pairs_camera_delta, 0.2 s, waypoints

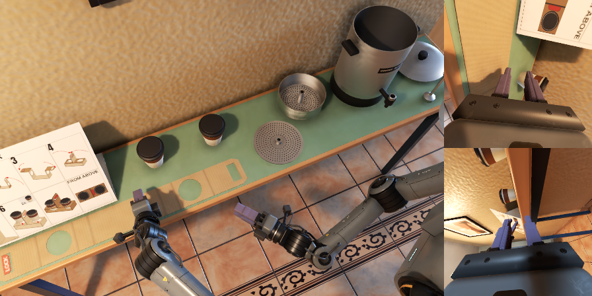R 54 198 1222, -86 -45 25, 1 46 89, 30. L -254 156 1186, -32 -39 86, -24 -85 -47, 30. Base. Camera 1177, -1 -47 -88

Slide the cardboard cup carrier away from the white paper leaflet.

R: position x=+0 y=+1 z=+2 rotation rx=-0.2 ry=-0.1 rz=+0.0 | L: position x=+0 y=+0 z=+0 | base forward=+0 left=+0 turn_left=+0.0
